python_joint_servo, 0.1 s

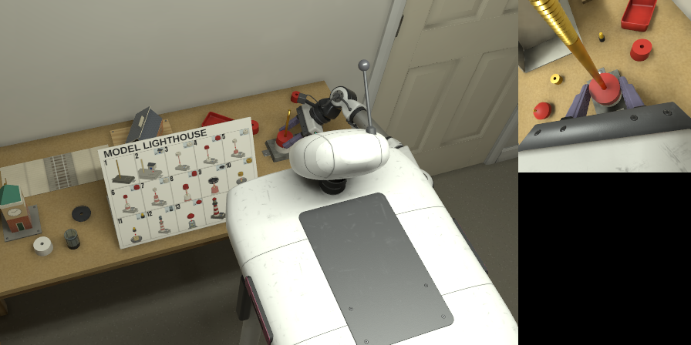R joints 86 86 -91 98 -51 74 -74, 690 -158 61, 13 70 -70, 98 -18 0, 52. Torso joints 633. Base. Camera -449 451 1548, 55 -26 -79, -33 -94 7
arm.servo_j([1.495, 1.494, -1.590, 1.708, -0.898, 1.290, -1.293])
arm.gripper.move(0.052)
torso.move(0.633)
base.move(0.000, 0.000, 0.000)

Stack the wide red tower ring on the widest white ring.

arm.servo_j([1.493, 1.487, -1.596, 1.703, -0.903, 1.288, -1.298])
arm.gripper.move(0.042)
